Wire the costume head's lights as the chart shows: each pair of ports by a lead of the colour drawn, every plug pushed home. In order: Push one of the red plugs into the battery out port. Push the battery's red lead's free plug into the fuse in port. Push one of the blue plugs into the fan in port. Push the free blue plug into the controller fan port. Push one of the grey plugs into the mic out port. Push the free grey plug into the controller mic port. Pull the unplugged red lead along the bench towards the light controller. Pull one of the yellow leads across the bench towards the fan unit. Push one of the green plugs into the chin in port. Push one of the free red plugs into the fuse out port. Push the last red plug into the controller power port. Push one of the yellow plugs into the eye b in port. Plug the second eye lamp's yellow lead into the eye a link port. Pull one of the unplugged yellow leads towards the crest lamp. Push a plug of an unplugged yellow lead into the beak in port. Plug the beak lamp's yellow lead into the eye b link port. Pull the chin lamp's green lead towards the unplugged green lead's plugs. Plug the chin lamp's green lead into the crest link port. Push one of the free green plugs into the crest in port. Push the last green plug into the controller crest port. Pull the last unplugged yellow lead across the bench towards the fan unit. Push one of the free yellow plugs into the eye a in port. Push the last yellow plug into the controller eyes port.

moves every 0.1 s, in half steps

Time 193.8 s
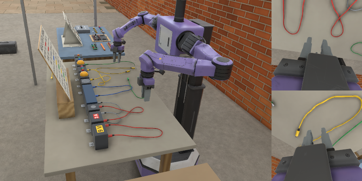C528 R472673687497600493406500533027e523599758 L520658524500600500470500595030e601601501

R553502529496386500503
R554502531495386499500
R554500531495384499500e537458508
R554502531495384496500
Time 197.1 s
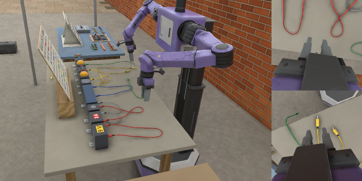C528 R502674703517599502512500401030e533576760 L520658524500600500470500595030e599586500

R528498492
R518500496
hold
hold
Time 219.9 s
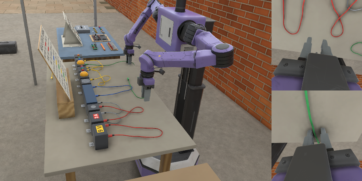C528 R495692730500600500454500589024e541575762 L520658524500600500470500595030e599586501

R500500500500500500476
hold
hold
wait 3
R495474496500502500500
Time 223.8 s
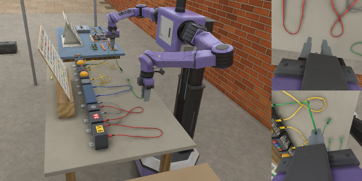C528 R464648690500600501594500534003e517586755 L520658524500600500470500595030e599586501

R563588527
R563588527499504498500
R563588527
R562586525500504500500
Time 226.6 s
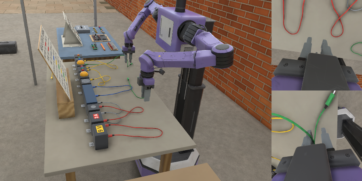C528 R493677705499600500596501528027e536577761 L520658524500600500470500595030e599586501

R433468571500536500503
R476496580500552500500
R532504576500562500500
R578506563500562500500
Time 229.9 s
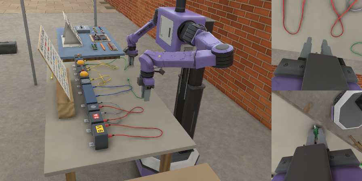C528 R500692724500600500589500455011e562594761 L520658524500600500470500595030e599586501

R500488500
R500460500
R494432494500494500500
R481414481500480500500
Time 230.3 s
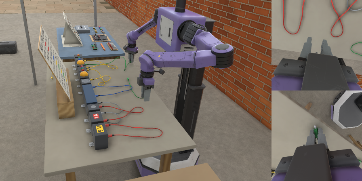C528 R500686723500600500590500456011e565593760 L520658524500600500470500595030e599586501

R464418461502460499500
R441446438501440497500
R424476422499424498500
R415494414499418498500
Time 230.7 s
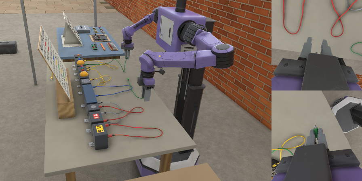C528 R490675713501600500600499492011e553591762 L520658524500600500470500595030e599586501

R414500412498414501500
R415498411498414501500
R416498413498414501500
R416498413498416501500
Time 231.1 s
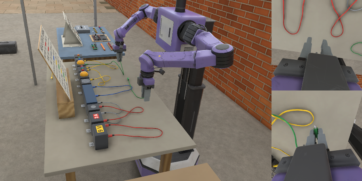C528 R475675697501600500590499543011e525587758 L520658524500600500470500595030e599586501

R415500414498416501500
R414500412498416501500
R414500412498414501500
R415500411498414501500
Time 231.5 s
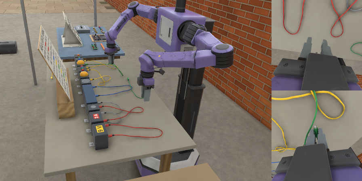C528 R460675682501600501557499582011e502582745 L520658524500600500470500595030e599586501

R415498411498414501500
R416500413498416501500e427504411 Le500500500
R416500413498416501500e437512412
R417502414498416501500e443520410
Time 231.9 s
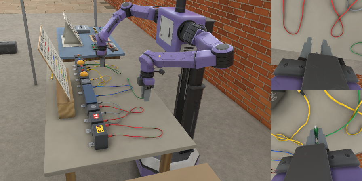C528 R445676667501600501509499600011e488581729 L520658524500600500470500595030e599586501

R418510419498422501500e454526409
R422526430498438501500e460540412
R431542448498456501500e471544422 Le500502500
R448548468499476503500
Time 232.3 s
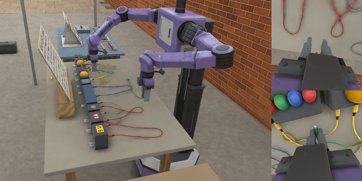C528 R433679655501600500475500597011e480587713 L520658524500600500470500595030e599587501

R464540487499490503500
R483526499
hold
hold
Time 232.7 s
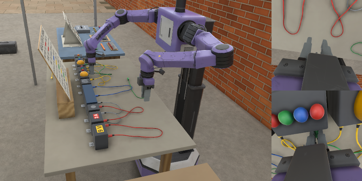C528 R429684653500600500470500595011e479591708 L520658524500600500470500595030e599586501

R499500503
hold
R496500500
R491500501
R486498499
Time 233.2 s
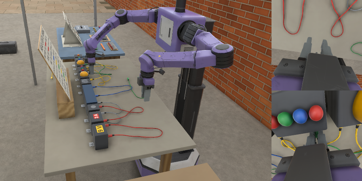C528 R428684653500600500470500596011e479591708 L520658524500600500470500595030e599586501

R484498496
R482498494
R482500494
R482500494
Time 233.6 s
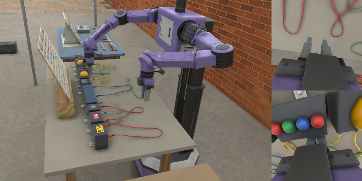C528 R426684653501600500470500595011e479592705 L520658524500600500470500595030e599586501

R479500496
R478500495
hold
R482500497
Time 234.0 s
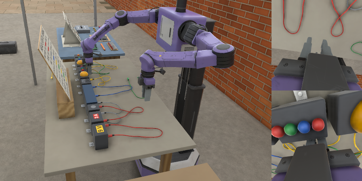C528 R425684652502600501470500595011e478593703 L521658525500600500470500595030e599586501

hold
hold
R479500496
R475500494
hold
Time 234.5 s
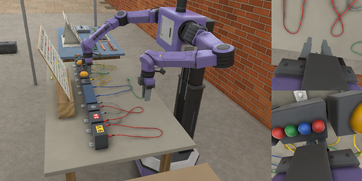C528 R424684652502600501470500595011e478593702 L521658524500600500470500595030e599586501

hold
hold
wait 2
R481500495
hold
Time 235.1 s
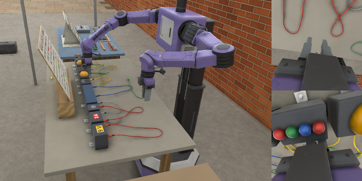C528 R424684652502600501470500595011e478593702 L521658524500600500470500595030e599586501

hold
hold
R487500498
R495500499498500504516
R496500500
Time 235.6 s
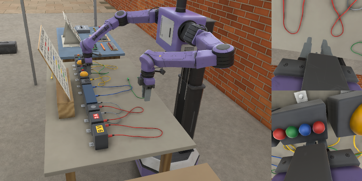C528 R424684652502600501470500595011e478593702 L521658524500600500470500595030e599586501

hold
hold
hold
R498498501
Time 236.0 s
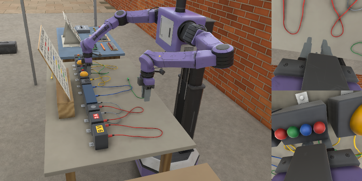C528 R423684652500600500470500595026e478592703 L520658524500600500470500595030e599586501

R501492502
R509466504500498500500e502486522
R523442507500490500500
R542436507500464500500
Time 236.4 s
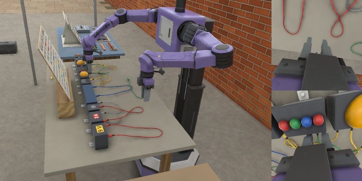C528 R425678652500600500467500594027e479590706 L520658524500600500470500595030e599586501

R560450506500432500500
R568472503500406500500e514488550
R568488501500394500500e516500546 Le500500500
R570498500502388499500e516506542
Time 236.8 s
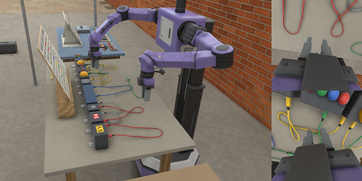C528 R435673653499600500428500569027e481586716 L520658524500600500470500595030e599587501

R570500500502388499500e515506536 Le497494499
R570502500502386499500e515508533
R568500501500388500500e515504533
R571504501499388498500e515508528 Le500498500
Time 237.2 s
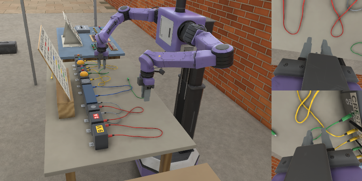C528 R447673653500600500400500508027e484587722 L520658524500600500470500595030e599586501

R570502500499388498500e515506528
R570502500500386500500e514508522
R568504501500386500500e514508522
R568502501500386500500e514506522
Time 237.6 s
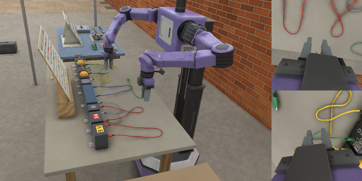C528 R461673653500600500423500436027e487588726 L520658524500600500470500595030e599586501

R568502501500388500500e512506521
R570502500502388499500e511510519
R570502500502388499500e510512513
R569500498500388500500e509508511
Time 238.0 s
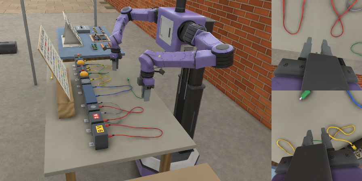C528 R472674653500600500473500404027e489590730 L520658524500600500470500595030e599586501

R567500499500388500503e508508509
R568502501500388500500e509510511
R568502501500386500500
R568502501500386500500
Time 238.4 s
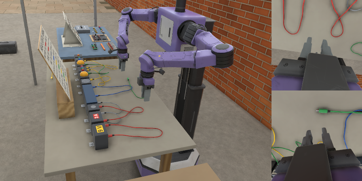C528 R483674653499600500540500408030e490591732 L520658524500600500470500595030e599586501

R570502500500386500500
R570502500500388500500e504512502
R570500500501388497500e502514499
R568502501501388497500e501514497
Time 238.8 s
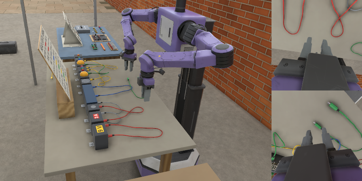C528 R497674653500600500593500462030e491592732 L520658524500600500470500595030e599586501

R566500500500388500500e497508495
R562502498500394500500e494508490
R555500495500402500500e492510486
R546502498500424500500
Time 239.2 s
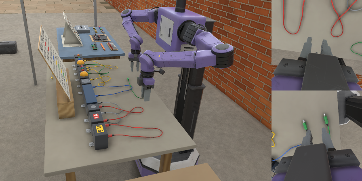C528 R508674652500600500597500525030e490594730 L520658524500600500470500595030e599586501

R534500503500446500500
R521500504500470500500
R511500503
hold
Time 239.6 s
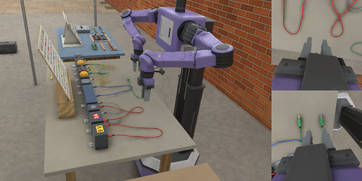C528 R511674653499600500591501542030e489595730 L520658524500600500470500595030e599586501

hold
hold
R509520506499504498500
R518542510499506498500
R523566514501508497500
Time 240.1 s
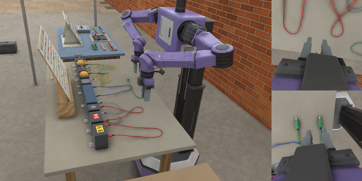C528 R513679654500600500592500540030e490596730 L520658524500600500470500595030e599586501

R522574513500508500500e509542495
R514568508e507538496
R508552505e507530496
R503532501
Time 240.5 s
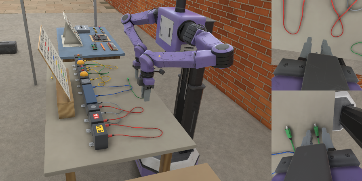C528 R516690655500600500593500537030e491603729 L520658524500600500470500595030e599586501

R500518500
hold
R500502500500500500470
hold
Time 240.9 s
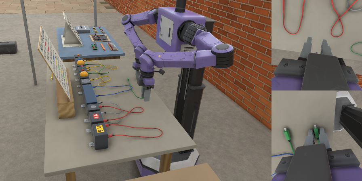C528 R516692655500600500593500537011e491604728 L520658524500600500470500595030e599586501

hold
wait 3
R500494500
R500470500
R495442499500504500500
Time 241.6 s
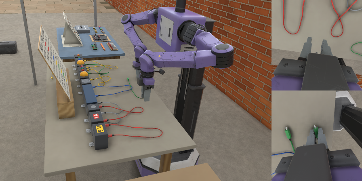C528 R516690655500600500593500537011e491603728 L520658524500600500470500595030e599586501

R475418485500520500500e494460509
R455412476502540499500e488456500
R449436486502570499500e498468508
R457466503502592499500
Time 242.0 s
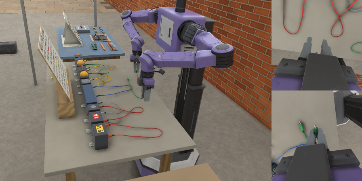C528 R509676652501600500600499510011e490596730 L520658524500600500470500595030e599586501

R457490510500606500500
R450498507500612500500e508492514
R443502499500612500500e503496505
R438502494500612500500e499496498
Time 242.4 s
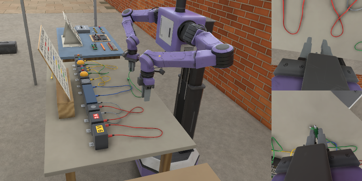C528 R500675653501600500584499446011e491594732 L520658524500600500470500595030e599586501

R434500491501612502500e495494496
R435500493501614502500e493492492
R435500493501614502500e492494491
R436500492500612500500e492494491
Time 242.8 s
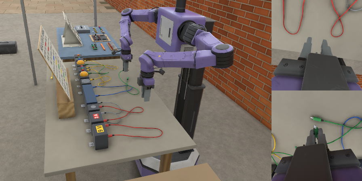C528 R488675652500600500530500405011e490593731 L520658524500600500470500595030e599586501

R436500492500612500500e491494489
R436500492500612500500e490492487
R436500492500614500500e490494487
R436498492500614500500e489496481
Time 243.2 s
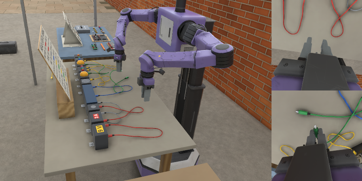C528 R477675650501600500463500407011e488592729 L520658524500600500470500595030e599586501

R436500492500612500500e488496479
R435500493501612502500e488496479
R436500492501612502500
R435500493500614500500
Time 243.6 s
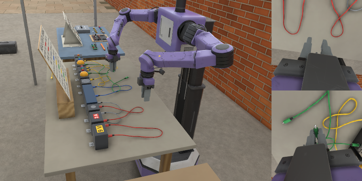C528 R466675649500600500413500451011e486591725 L520658524500600500470500595030e599586501

R438500494500614500500e486490478
R436500495500614500500e486494473
R436498492500612500500e487494475
R436498492500612500500e486496469
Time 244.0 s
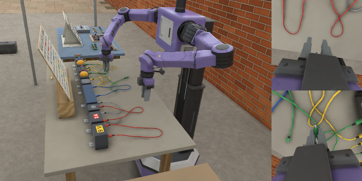C528 R455675648501600500402501518011e484589721 L520658524500600500470500595030e599586501

R436500492500612500500e487494471
R436500492500612500500e485498464
R436502492501612502500e486496466
R436506492501608502500e486500462
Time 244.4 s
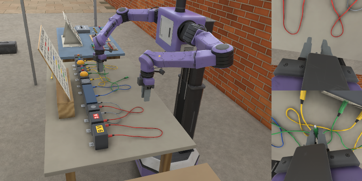C528 R444676646501600500435500576011e481589715 L520658524500600500470500595030e599586501

R436522492501590502500
R439534488500568500500
R451546488500542500500
R464544491
